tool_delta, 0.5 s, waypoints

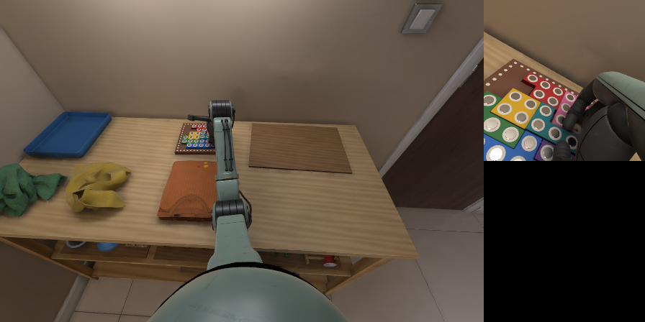R -136 620 694, -21 98 -1, 0 1 100, 9, tips 22 36 129, 24 74 131, 8 54 75, -13 51 67. Base. Camera 644, 0 75 66, 100 0 0

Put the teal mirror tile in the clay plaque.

R500500499500500500501t500499500i500501500m500500500r500500500 B500500500
